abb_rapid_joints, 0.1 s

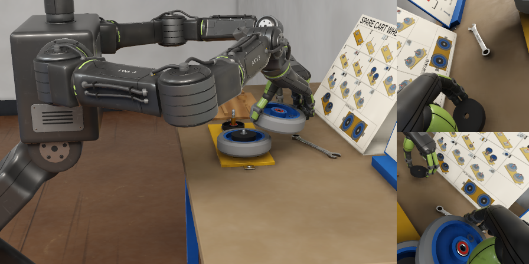R joints 92 47 -83 105 87 -58 37, 503 -93 98, -14 25 -96, 88 47 0, 96, tips 16 -25 117, 22 109 123, 4 108 125, -12 103 122, -28 100 105. L joints 86 43 -82 73 106 -62 -35, 591 193 35, 0 0 -100, -50 87 0, 51, tips 15 -14 125, 24 -80 125, 6 -80 125, -10 -43 56, -22 -42 51. Torso joints 331. Base. Camera 200 -1458 508, 8 95 -31, 100 -9 -2
T_ROB_R: MoveAbsJ [92.1,47.3,-83.3,104.8,86.8,-57.9,36.7], vmax, fine, tool0;
T_ROB_R: g_MoveTo 96.0;
T_ROB_R: Set_thumb [15.7,-25.4,116.6];
T_ROB_R: Set_index [21.9,109.1,122.8];
T_ROB_R: Set_middle [4.2,107.6,125.3];
T_ROB_R: Set_ring [-12.4,103.1,122.3];
T_ROB_R: Set_little [-28.3,99.6,104.8];
T_ROB_L: MoveAbsJ [85.6,42.7,-82.2,72.7,105.9,-62.0,-34.8], vmax, fine, tool0;
T_ROB_L: g_MoveTo 51.4;
T_ROB_L: Set_thumb [14.8,-13.5,124.6];
T_ROB_L: Set_index [23.7,-80.3,125.3];
T_ROB_L: Set_middle [6.0,-79.6,125.4];
T_ROB_L: Set_ring [-10.1,-43.3,55.9];
T_ROB_L: Set_little [-22.1,-42.2,50.7];
Set_torso [331.2];
Set_base [0.0,0.0,0.0];

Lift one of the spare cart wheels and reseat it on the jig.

T_ROB_R: MoveAbsJ [90.3,51.0,-81.0,98.7,94.4,-59.7,30.9], vmax, fine, tool0;
T_ROB_R: Set_thumb [12.1,-11.4,121.1];
T_ROB_R: Set_index [19.1,84.4,128.7];
T_ROB_R: Set_middle [5.3,94.5,126.8];
T_ROB_R: Set_ring [-11.4,98.0,123.3];
T_ROB_L: g_MoveTo 36.9;
T_ROB_L: Set_thumb [15.4,-26.4,123.5];
T_ROB_L: Set_index [23.0,-73.8,124.6];
T_ROB_L: Set_middle [6.0,-74.1,124.4];
T_ROB_L: Set_ring [-10.3,-43.1,55.7];
T_ROB_L: Set_little [-21.6,-41.8,51.0];
Set_base [-0.1,0.1,0.0];
